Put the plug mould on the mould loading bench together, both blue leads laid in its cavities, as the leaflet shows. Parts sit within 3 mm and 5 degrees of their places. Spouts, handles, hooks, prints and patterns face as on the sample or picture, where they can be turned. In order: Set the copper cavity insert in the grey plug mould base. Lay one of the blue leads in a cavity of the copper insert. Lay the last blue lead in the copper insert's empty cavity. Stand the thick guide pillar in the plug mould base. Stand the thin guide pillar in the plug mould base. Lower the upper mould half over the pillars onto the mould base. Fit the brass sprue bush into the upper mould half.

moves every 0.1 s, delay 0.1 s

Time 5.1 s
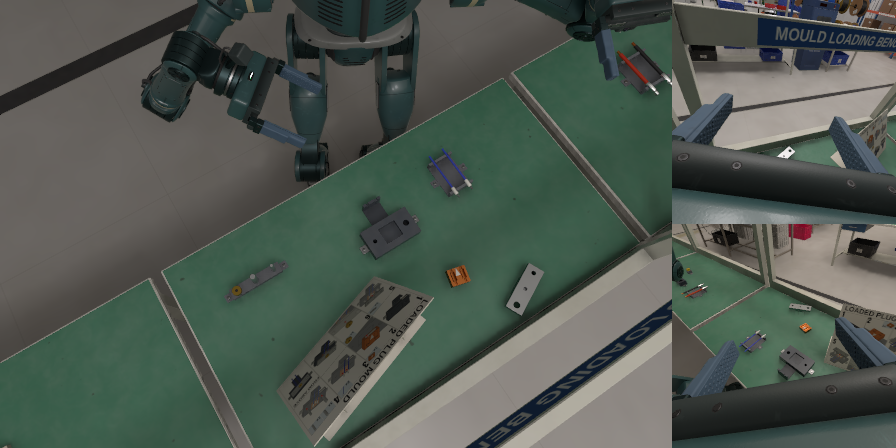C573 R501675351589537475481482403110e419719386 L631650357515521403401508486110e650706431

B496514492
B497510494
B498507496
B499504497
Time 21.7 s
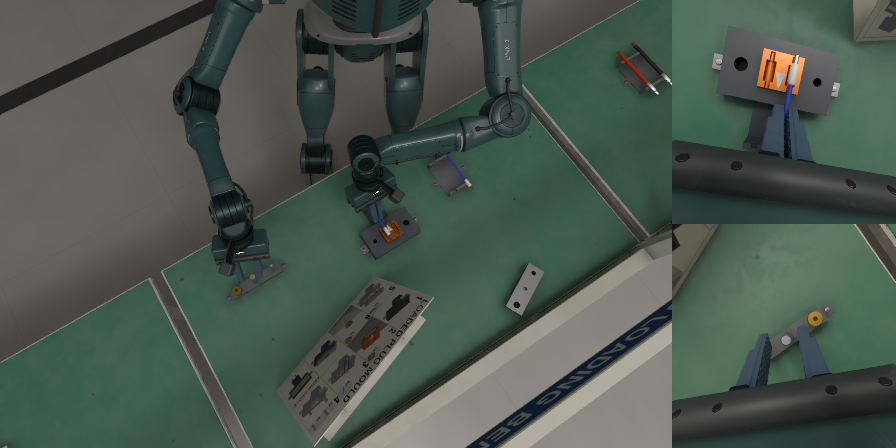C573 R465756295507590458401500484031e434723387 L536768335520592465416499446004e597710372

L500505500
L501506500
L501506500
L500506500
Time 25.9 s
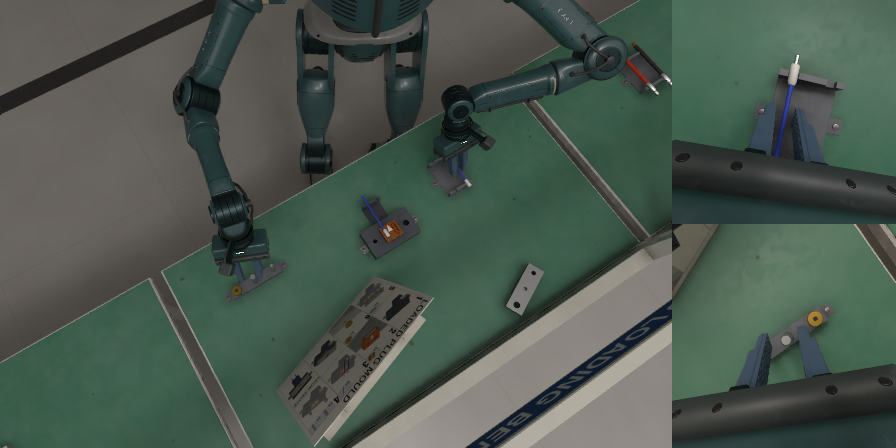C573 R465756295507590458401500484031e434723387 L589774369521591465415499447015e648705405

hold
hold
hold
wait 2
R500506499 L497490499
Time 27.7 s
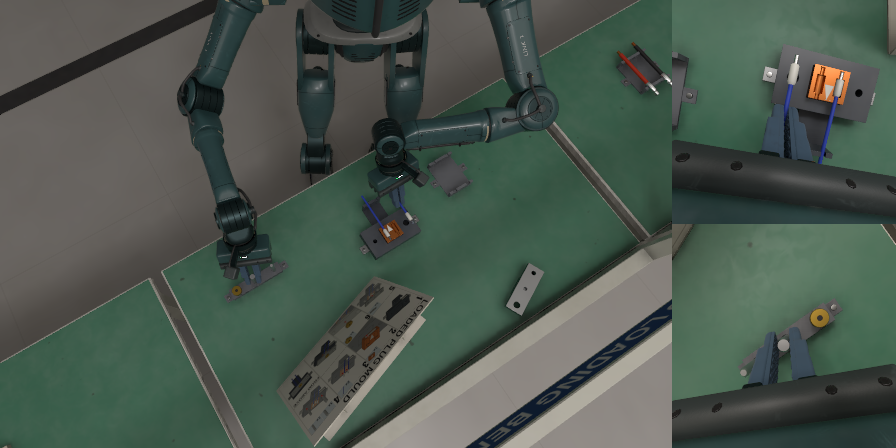C573 R465766295507590457401500484014e435725388 L547764342521592466416500446004e611709375

L486510491
L495508496499500500500
L499503499
hold
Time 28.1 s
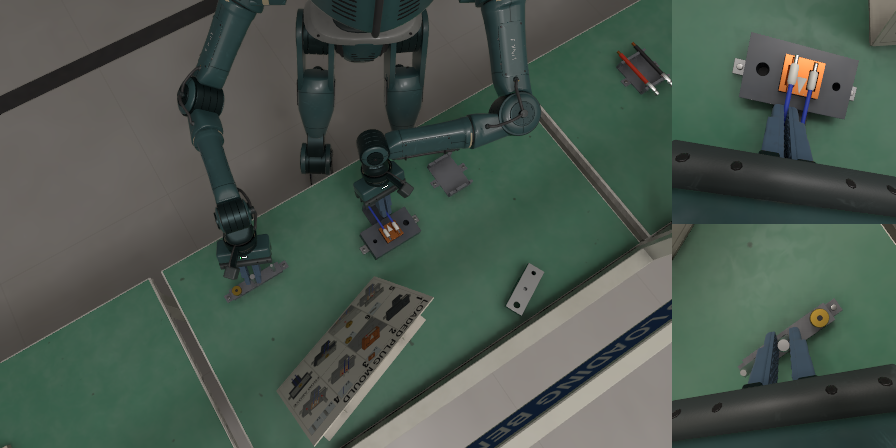C573 R465766295507590457401500484014e435725388 L541767338521591465416499446004e602711373

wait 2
L500500500
L500501500
L500503500
L500505500500501501500
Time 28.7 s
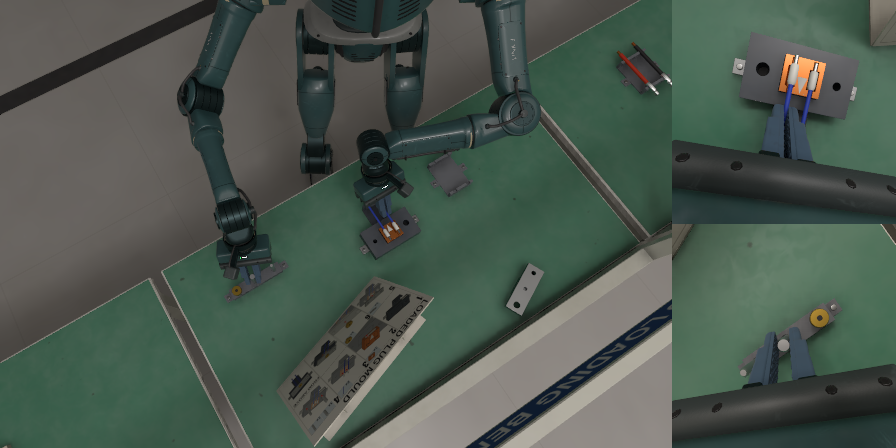C573 R465766295507590457401500484014e435725388 L541768338521591465416499446004e602711373

L500506500
L501506500500500500500
L500506500
L500504500
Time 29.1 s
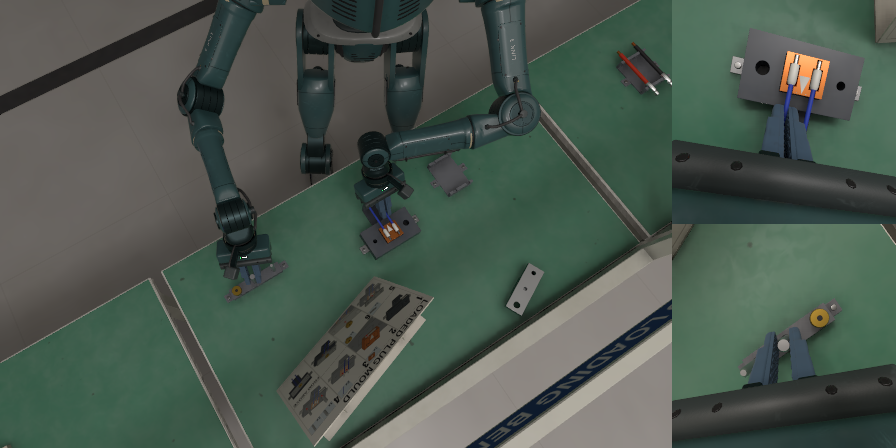C573 R465766295507590457401500484014e435725388 L541770338521591465415499447004e603712374

hold
hold
L500501500500500500511
hold
hold
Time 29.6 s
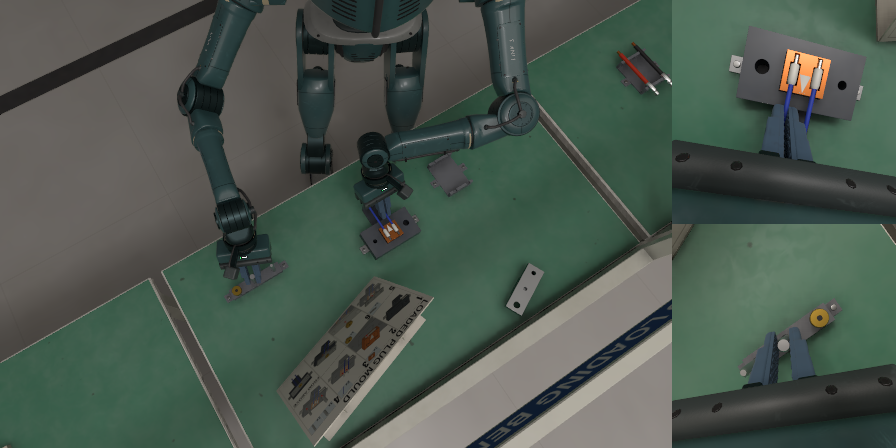C573 R465766295507590457401500484014e435725388 L541771338521591465415499447007e602712374

hold
R500493500 L501493499
R501481500 L502481498500501500500
R504467501e499494495 L511476493500505500540
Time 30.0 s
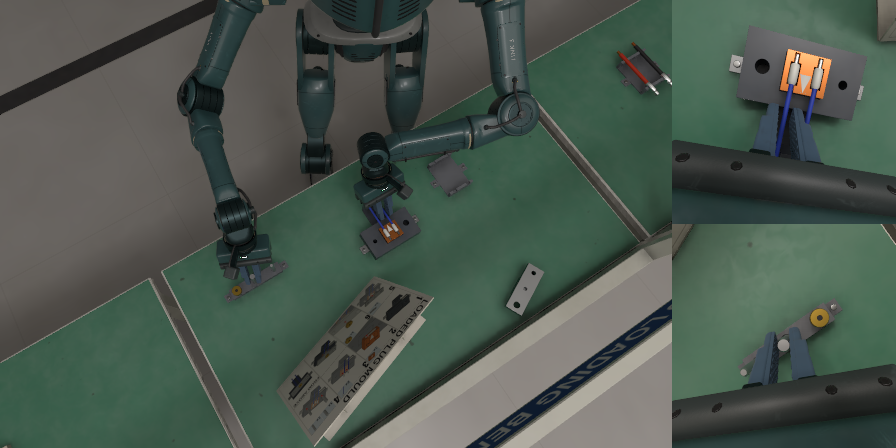C573 R465765295507590457401500484014e435725388 L541770338521591465415499447015e603712374

R510457504500499500500 L527480484501511500540
R520455507500498500500 L541488476501515500540
R530458510500497500500 L546495473502517500500
R538465514501496500500 L546499473501518500500
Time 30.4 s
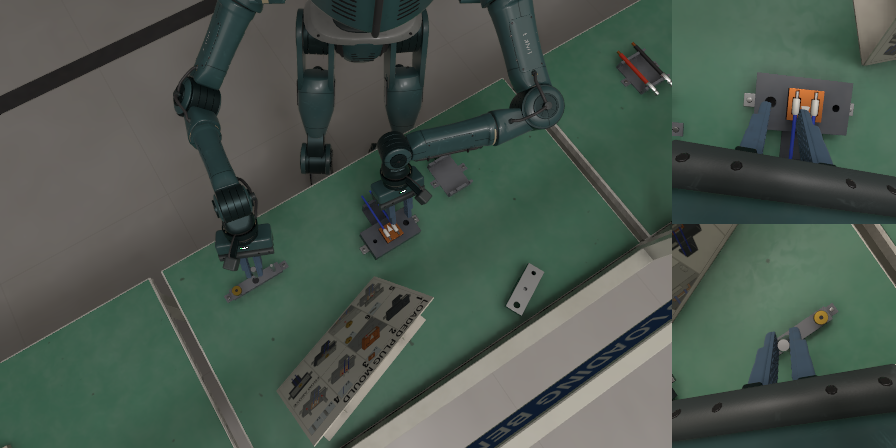C573 R469749297508590457402500483014e434722385 L552762332516592463409499459035e614705375

R544473516501496500500 L547500472501519500500
R548480518500496500500 L547501473501519500500
R550485519500496500500e513495488 L548501472501519500500
R551490519500495500500e509489486 L547501473501519500500
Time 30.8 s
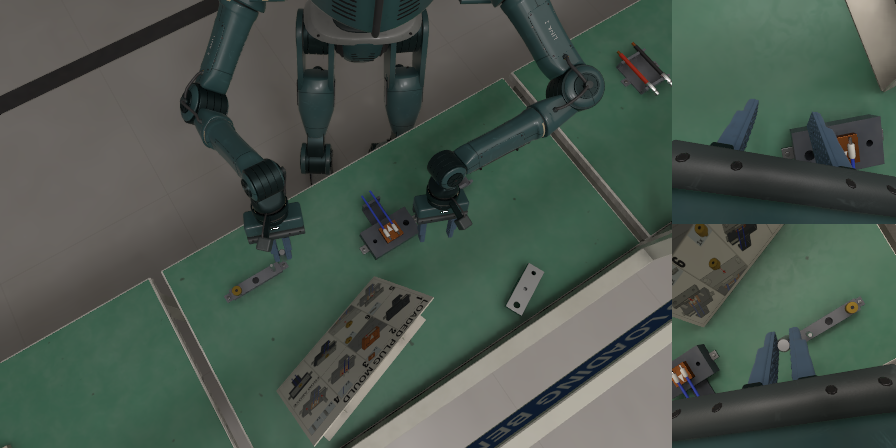C573 R487737304510590458403500477014e440720380 L572762320505592462401500486057e631699382

R551494519500495500500e513491486 L546500473501518500500
R551496519500495499500e516491486 L547500473501518499500
R551498520500495499500e520492486 L547500473500519499500
R551500519500495500500e522491486 L547501474500519500500
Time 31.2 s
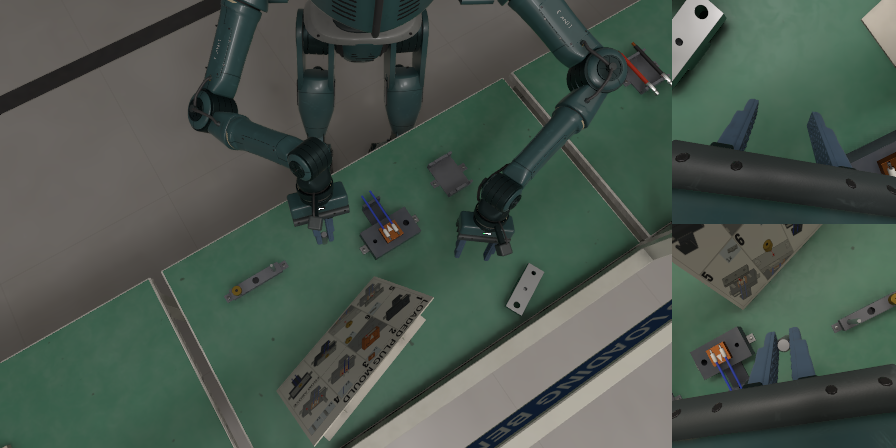C573 R509733313513590458405500470014e446716374 L592762309495593463401500513057e639694387

R551503519500495500500e526494487 L547501475501519500500
R550506519501495500500e529498490 L547501475501519499500
R549509519501495500500e528496491 L544503475501518499500
R545512517500496500500e526496493 L535506480500515499500
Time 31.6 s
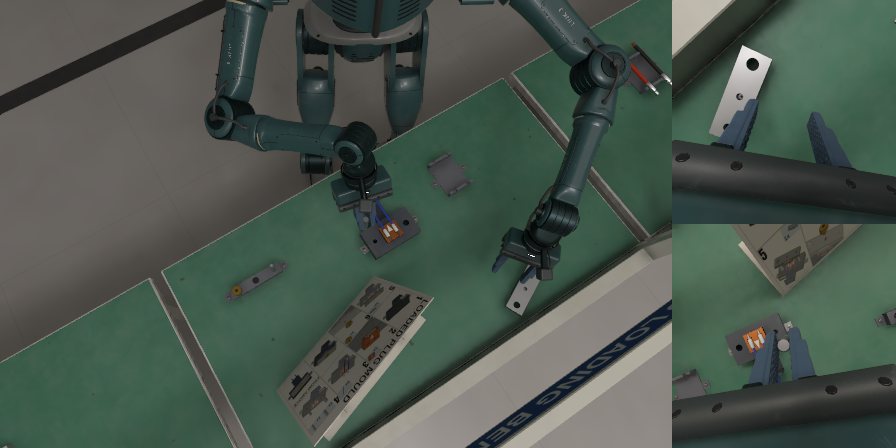C573 R531735322516590460407500463014e457714369 L613763298485593467408500540057e639694387

R541518516500496499500 L523511488500510499500
R537523514500497499500 L512512495500505499500
R530527512500497500500 L504506498
R522529509
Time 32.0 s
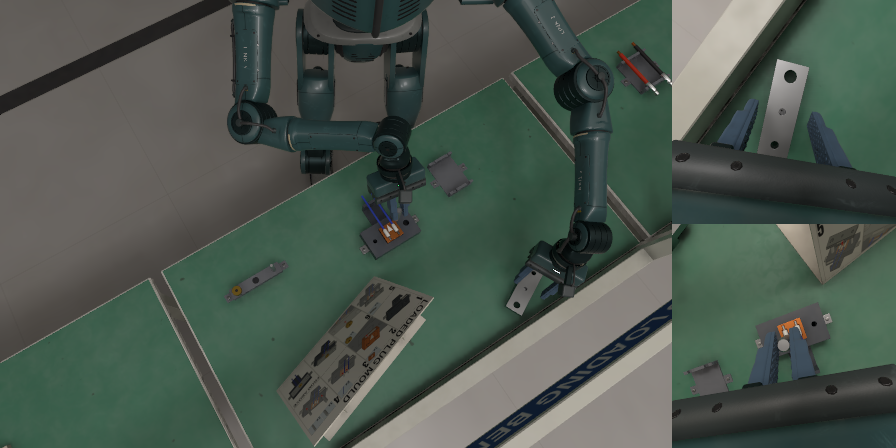C573 R548742329518590461409500458014e468714368 L623766292481593470415499553057e632697381

R514529506
R508528504500499499500
R503523502
R500516500
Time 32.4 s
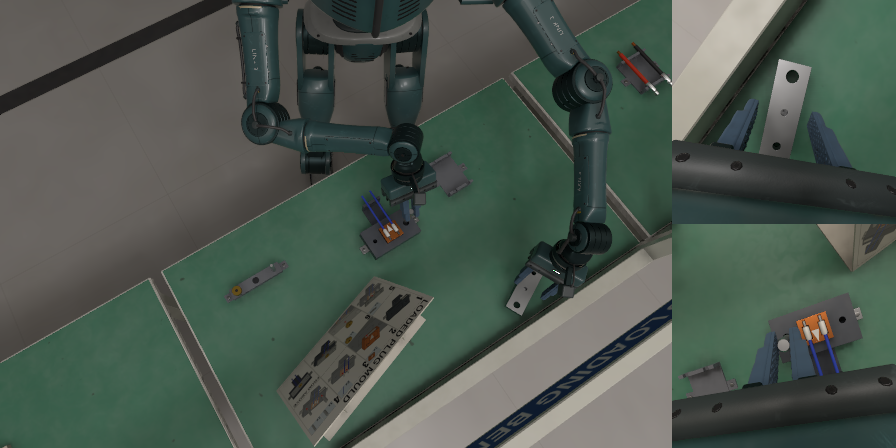C573 R556754332519590461410500456014e473719371 L624767292481593470415500553057e631697381

hold
hold
hold
R500501500
R501503500
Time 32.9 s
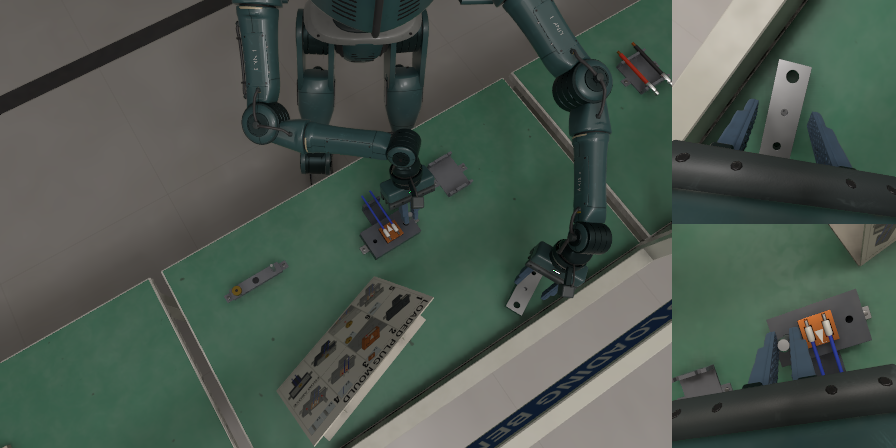C573 R556759332520590461410500456014e473721372 L624767292481593470415500553057e632697381

R501505501499499501500
R501505501
R500505500500500500500
R500505500
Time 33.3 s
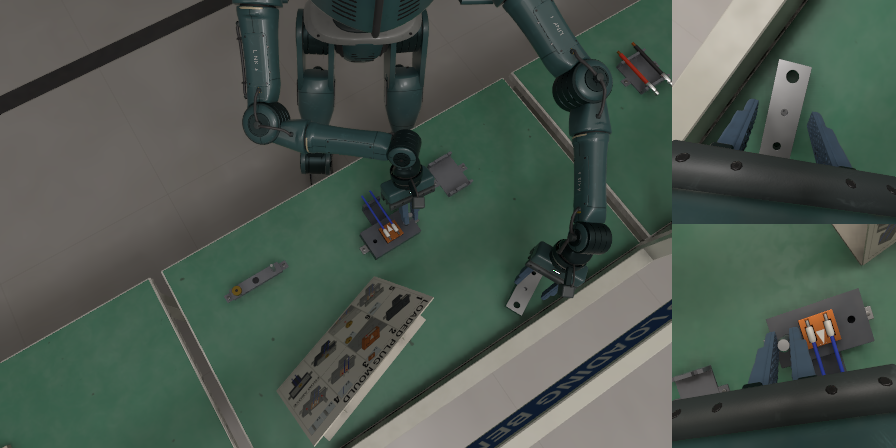C573 R556760332519590461411499455014e473721372 L624767292481593470415500553057e632697381

R500505500
R500506500
R499507500
R499508500
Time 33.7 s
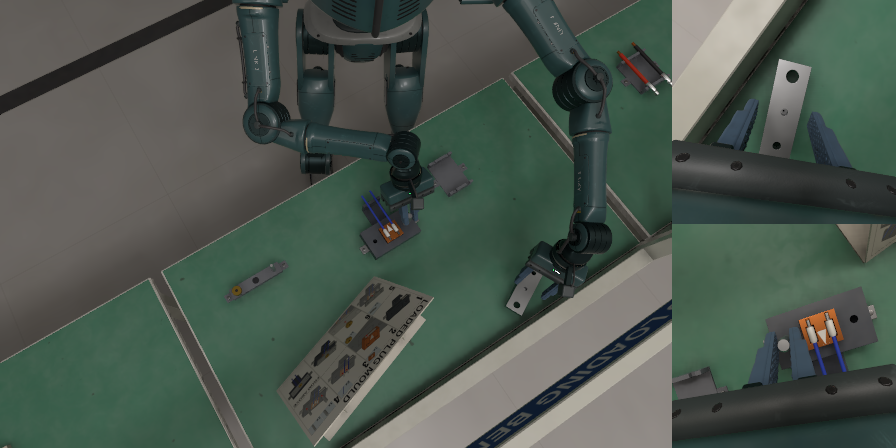C573 R556762332519590461410500455014e473722373 L624766292481593470415500553057e632697381

R499508500
R499509500
R499509500
R500509500
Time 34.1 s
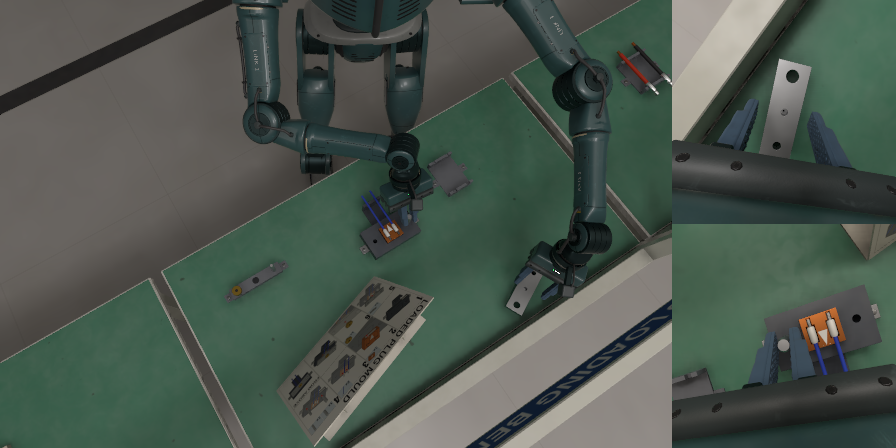C573 R556764332520590461410500455014e473722374 L624767292481593470415500553057e632697381

R500509500
R499508500
R499509500
R499511500
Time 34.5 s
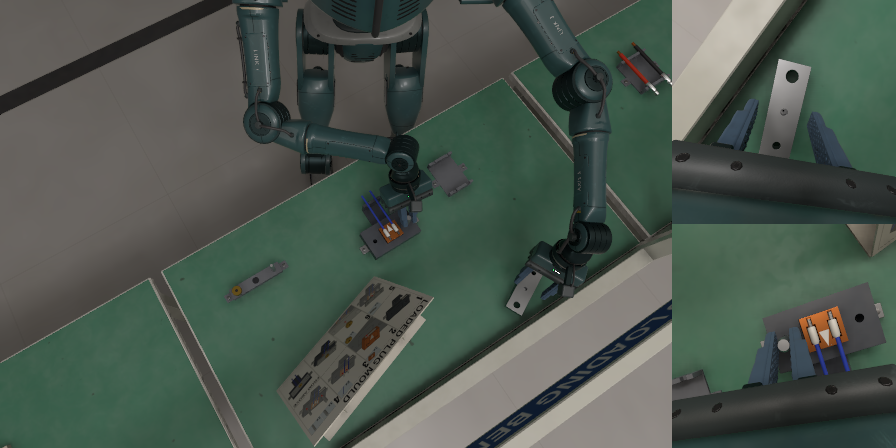C573 R556766332520590461410500455014e473723374 L623766292481593470415500553057e631697381

R499514500
R499516500
R499517500
hold
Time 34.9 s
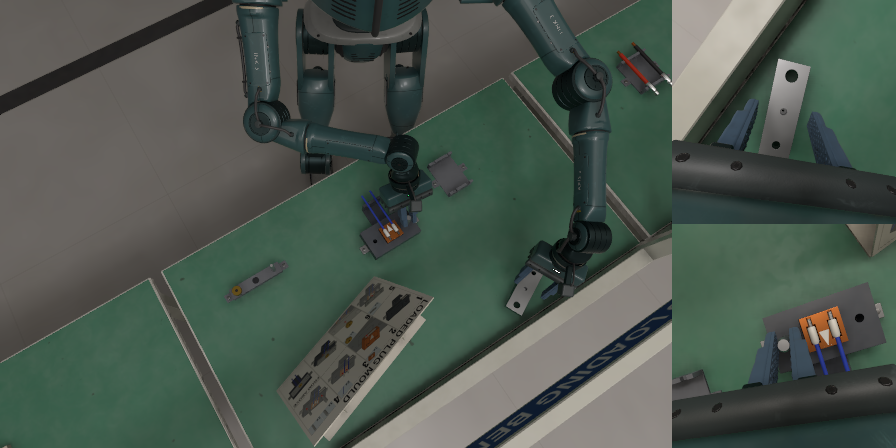C573 R556766332520590460410500455014e473723374 L623766292481593470415500553057e631697381

hold
R499509500
R499502500501500501512
R499500500
hold
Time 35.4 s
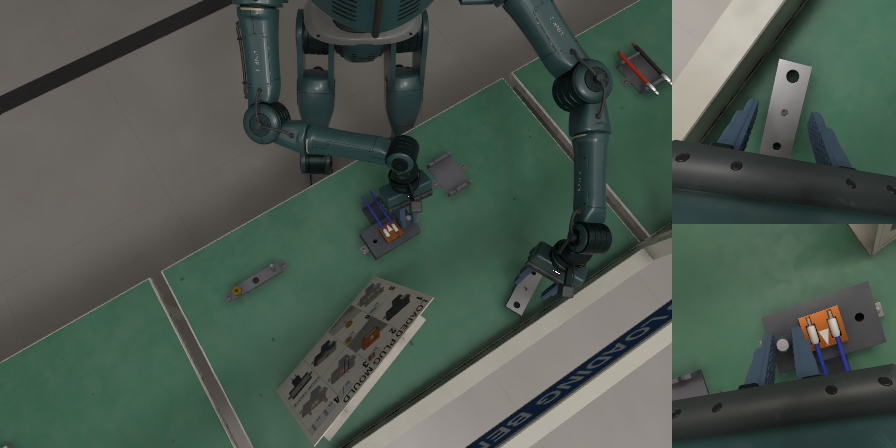C573 R556766332519590461410499455023e473723374 L624767292481594470415500553057e632697381

hold
R501498500
R501489500
R498478499
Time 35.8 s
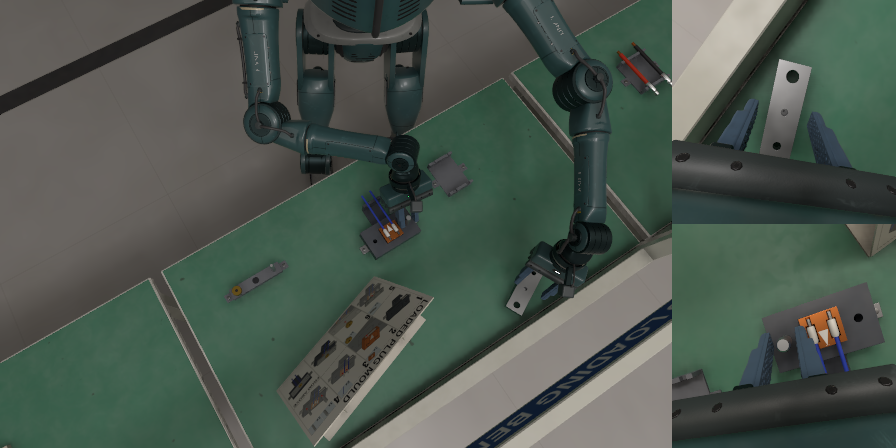C573 R556765332519590461410499455026e473723374 L624767292481593470415500553057e632697381

R487472495500501499500
R473473490500503500500
R461482486500504500500
R455493484500505500500
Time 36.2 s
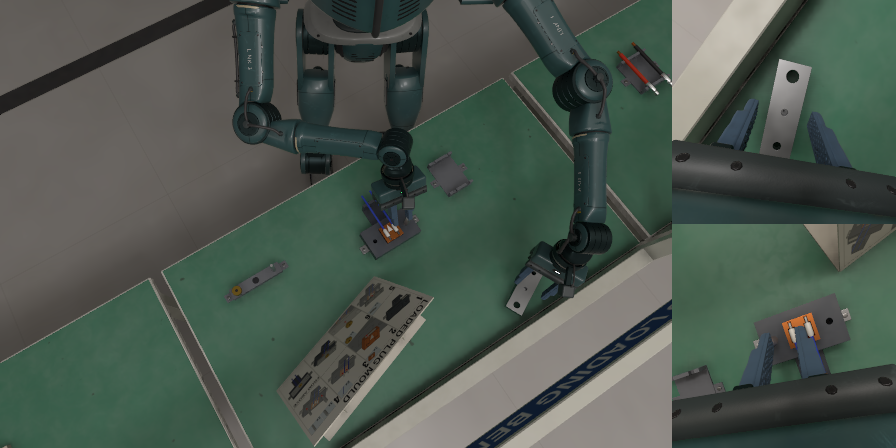C573 R548754329518590460409500458026e468719371 L624767292481593470415500553057e632697381

R451499483500505500500
R451499483500505500500
R451499483501505500500
R451500483501505500500
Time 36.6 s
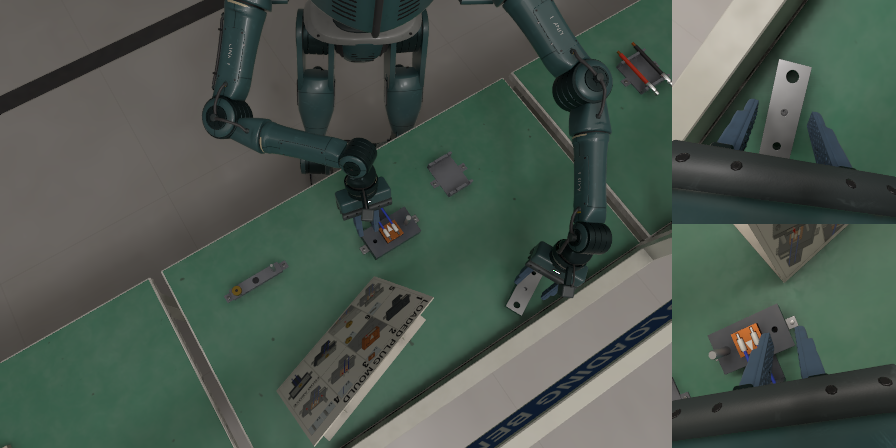C573 R528753322515590459406500465026e453717373 L624767292481593470415500553057e632697381

R451500482500506500500
R452500483500506500500
R451499483500505500500
R451499483500505501500
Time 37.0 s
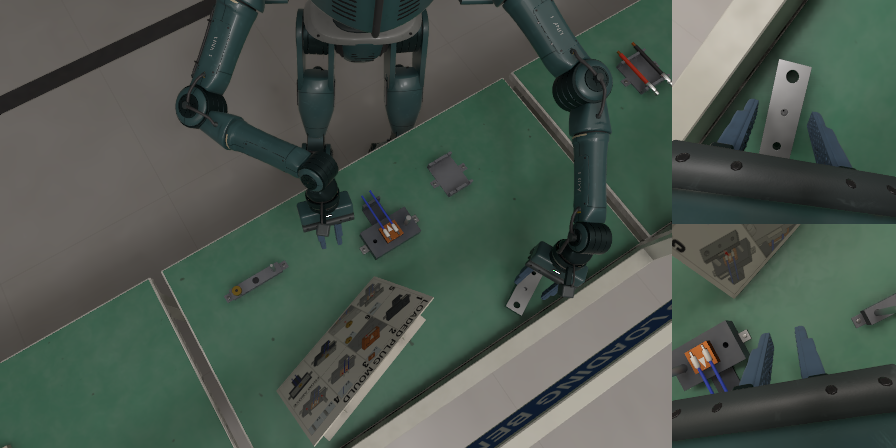C573 R507753314512590459404500472026e439715377 L624767292481593470415500553057e632697381

R450499483500505501500
R451499483500505500500
R454502484500505500500
R458504485500505500500
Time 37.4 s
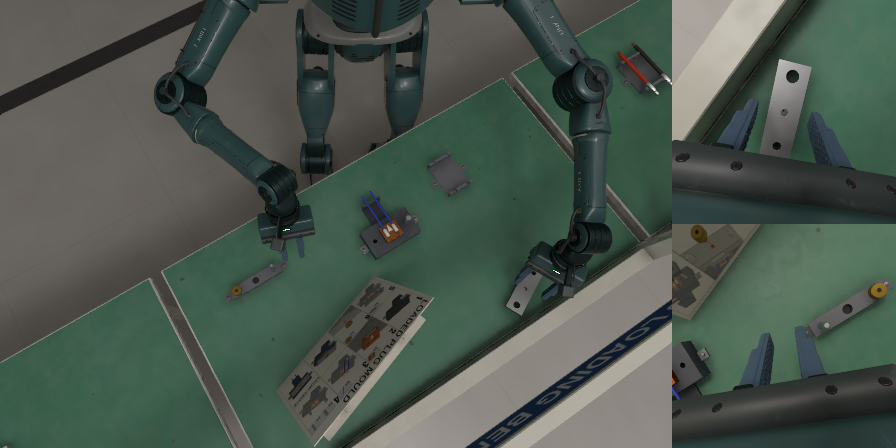C573 R486753306509590458402500479026e429711381 L624767292481593470415500553057e632697381

R471508490
R484510495500502500500
R494508498
R498503499
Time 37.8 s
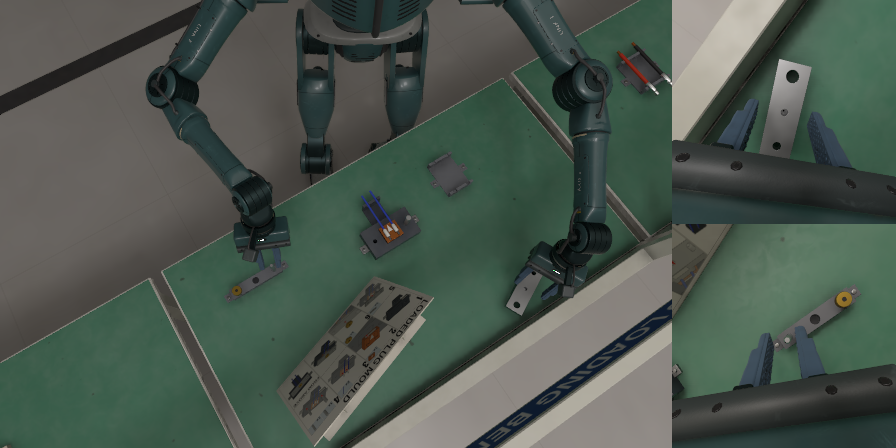C573 R475756302507590458401500484026e425710384 L624767292481593470415500553057e632697381

hold
hold
R501507501
R501513501
